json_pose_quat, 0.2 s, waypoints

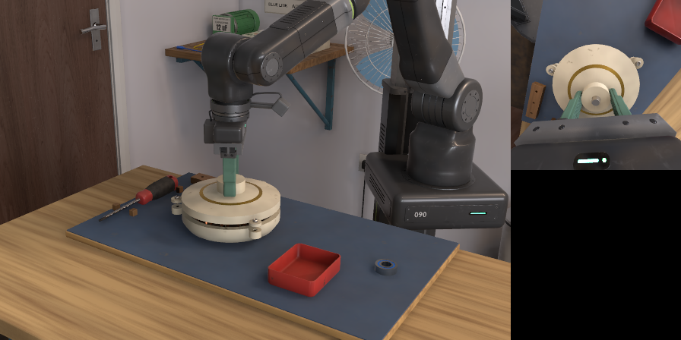R 375 -491 99, -1 0 -100, 99 -12 -1, 50. Camera 1434 -517 529, -93 6 -36, 6 100 1
{"arm": {"position": [0.375, -0.491, 0.099], "rotation": [0.005, -0.747, -0.665, 0.003], "gripper": 0.050}}

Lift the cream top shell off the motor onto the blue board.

{"arm": {"position": [0.376, -0.491, 0.103], "rotation": [0.001, -0.745, -0.667, 0.006], "gripper": 0.037}}
